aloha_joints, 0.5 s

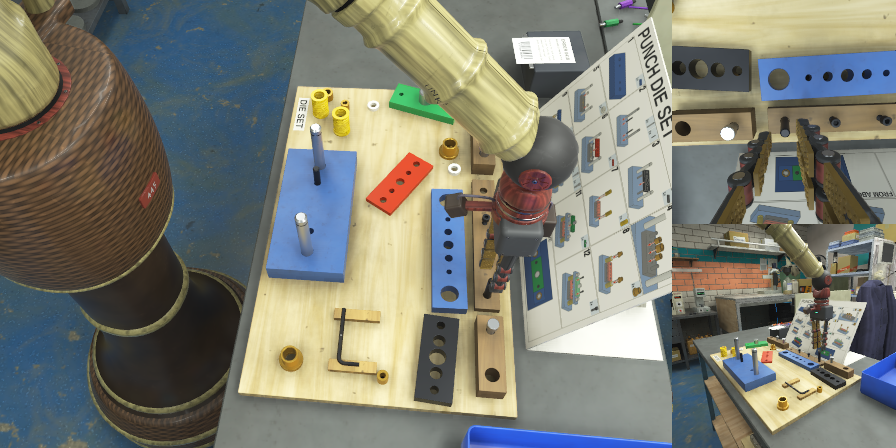R joints 0 57 16 59 0 47 -11, 786 -5 969, 0 0 -100, -18 98 0, 28. Torso joints 425. Base. Camera 713 -472 1774, -19 51 -84, 96 28 -5
[0.008, 1.000, 0.281, 1.033, 0.002, 0.819, -0.193, 0.21, 0.425, 0.000, 0.000, 0.000]

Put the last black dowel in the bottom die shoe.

[0.006, 1.041, 0.292, 1.012, -0.004, 0.784, -0.186, 0.00, 0.425, 0.000, 0.000, 0.000]
